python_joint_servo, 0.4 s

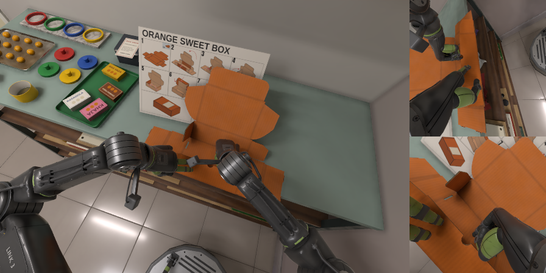R joints 84 -10 -81 64 56 -73 49, 528 185 876, -4 -2 -100, 89 45 -5, 0, tips 21 44 80, 17 47 124, 6 44 74, -10 40 66, -22 38 60. L joints 55 75 -38 123 84 -88 -12, 385 328 917, -1 36 -93, -62 73 29, 55, tips 34 -78 99, 27 -144 97, 3 -153 103, -9 -38 59, -21 -38 55. Torso joints 314. Base. Camera 276 140 1510, 43 19 -89, 51 -86 6
right.servo_j([1.473, -0.175, -1.412, 1.111, 0.975, -1.268, 0.847])
right.gripper.move(0.000)
right.move_thumb(0.021, 0.044, 0.080)
right.move_index(0.017, 0.047, 0.124)
right.move_middle(0.006, 0.044, 0.074)
right.move_ring(-0.010, 0.040, 0.066)
right.move_little(-0.022, 0.038, 0.060)
left.servo_j([0.967, 1.302, -0.665, 2.143, 1.470, -1.545, -0.212])
left.gripper.move(0.055)
left.move_thumb(0.034, -0.078, 0.099)
left.move_index(0.027, -0.144, 0.097)
left.move_middle(0.003, -0.153, 0.103)
left.move_ring(-0.009, -0.038, 0.059)
left.move_little(-0.021, -0.038, 0.055)
torso.move(0.314)
base.move(0.000, 0.000, 0.000)

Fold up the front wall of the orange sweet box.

right.servo_j([1.453, -0.185, -1.428, 1.088, 0.973, -1.256, 0.840])
right.move_index(0.014, 0.067, 0.128)
right.move_ring(-0.010, 0.040, 0.067)
left.servo_j([0.958, 1.282, -0.687, 2.129, 1.441, -1.563, -0.208])
left.gripper.move(0.052)
left.move_thumb(0.033, -0.078, 0.098)
left.move_middle(0.010, -0.147, 0.109)
left.move_ring(-0.010, -0.038, 0.059)
